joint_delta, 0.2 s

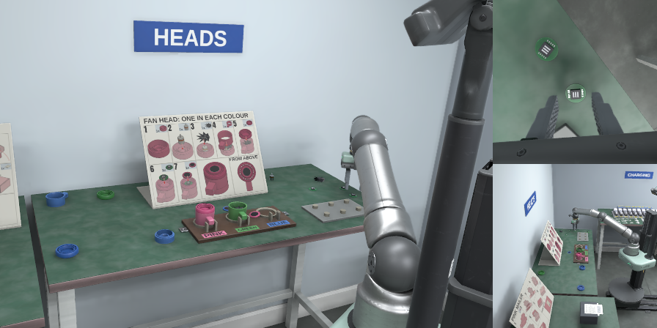R joints 51 61 -22 42 19 80 -5, 410 -603 36, 0 0 -100, -87 -50 0, 41. Torso joints 381. Base. Camera -229 933 644, 56 -76 -32, -79 -61 6

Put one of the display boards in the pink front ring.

R498504501513501483503487 B500500500
